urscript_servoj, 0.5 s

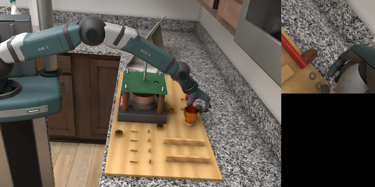R joints -81 64 56 23 -2, 171 751 946, 2 -1 -100, 13 99 0, 9, tips 17 30 107, 18 64 108, 6 43 74. Torso joints 700. Base. Camera 980 180 1556, -82 31 -49, 31 95 8
servoj([-1.4061, 1.1135, 0.9799, 0.4047, -0.0424])
rq_move(230)
set_thumb([0.017, 0.030, 0.107])
set_index([0.018, 0.064, 0.108])
set_middle([0.006, 0.043, 0.074])
set_torso([0.700])
set_base([0.000, 0.000, 0.0000])

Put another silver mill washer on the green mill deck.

servoj([-1.4030, 1.1626, 0.9608, 0.3759, -0.0371])
set_thumb([0.017, 0.029, 0.107])
set_middle([0.006, 0.043, 0.075])
set_base([0.000, 0.000, -0.0001])
